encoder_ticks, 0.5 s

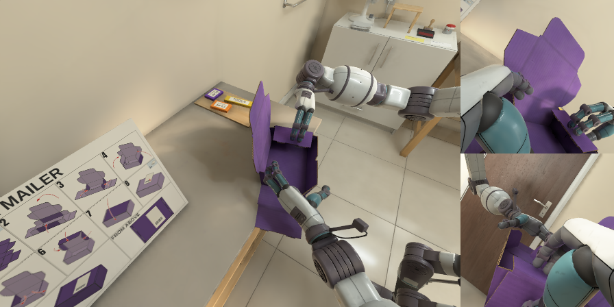R joints 72 30 -38 81 113 -82 -73, 713 -51 869, -13 51 -85, -20 82 53, 55, tips 21 20 153, 30 96 155, 6 95 154. L joints 25 47 -20 121 56 -10 60, 631 133 876, 26 -93 -24, -96 -23 -17, 119, tips 22 26 145, 30 -142 146, 7 -144 147. Torso joints 417. Base. Camera 581 588 1416, 38 -56 -74, -82 -58 2
2869,2393,1611,2973,3337,1114,1214,55,21,20,153,30,96,155,6,95,154,2337,2588,1818,3422,2686,1934,2728,119,22,26,145,30,-142,146,7,-144,147,417,0,0,2048

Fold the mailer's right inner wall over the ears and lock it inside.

2869,2393,1610,2972,3336,1114,1214,55,21,21,153,30,97,155,6,96,154,2317,2581,1827,3432,2678,1930,2728,119,22,26,145,30,-142,146,5,-140,148,417,0,0,2048
